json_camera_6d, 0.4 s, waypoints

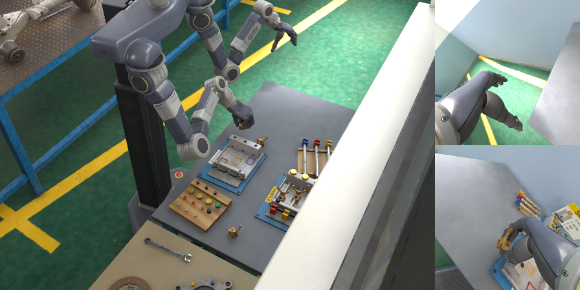R 106 -87 1879, 0 68 73, 99 12 -11, 17, tips 15 27 124, 25 59 126, 6 60 125, -9 40 58, -21 40 53. L 306 -455 2043, 1 70 71, -90 32 -30, 96, tips 15 12 123, 21 -106 124, 4 -106 125, -13 -107 122, -28 -104 102. Base. Camera 1358, -2 -70 -71
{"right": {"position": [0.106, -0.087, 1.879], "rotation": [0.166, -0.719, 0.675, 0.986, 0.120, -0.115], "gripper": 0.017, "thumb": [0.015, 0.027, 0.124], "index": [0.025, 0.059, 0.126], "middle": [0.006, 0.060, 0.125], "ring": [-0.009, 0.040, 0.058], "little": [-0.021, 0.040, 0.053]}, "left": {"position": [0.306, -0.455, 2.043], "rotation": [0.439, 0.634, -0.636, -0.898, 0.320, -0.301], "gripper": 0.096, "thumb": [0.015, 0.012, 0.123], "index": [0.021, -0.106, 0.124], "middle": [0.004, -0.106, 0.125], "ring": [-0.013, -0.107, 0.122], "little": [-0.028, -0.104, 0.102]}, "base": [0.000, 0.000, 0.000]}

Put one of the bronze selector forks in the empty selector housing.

{"right": {"position": [0.123, -0.049, 1.786], "rotation": [0.381, -0.695, 0.609, 0.924, 0.295, -0.242], "gripper": 0.002, "thumb": [0.017, 0.050, 0.117], "index": [0.022, 0.048, 0.122], "middle": [0.005, 0.051, 0.121], "ring": [-0.010, 0.041, 0.057], "little": [-0.021, 0.041, 0.052]}, "left": {"position": [0.306, -0.455, 2.042], "rotation": [0.439, 0.635, -0.636, -0.898, 0.320, -0.301], "gripper": 0.096, "thumb": [0.015, 0.012, 0.123], "index": [0.021, -0.106, 0.124], "middle": [0.004, -0.106, 0.125], "ring": [-0.013, -0.107, 0.122], "little": [-0.028, -0.104, 0.102]}, "base": [0.000, 0.000, 0.000]}
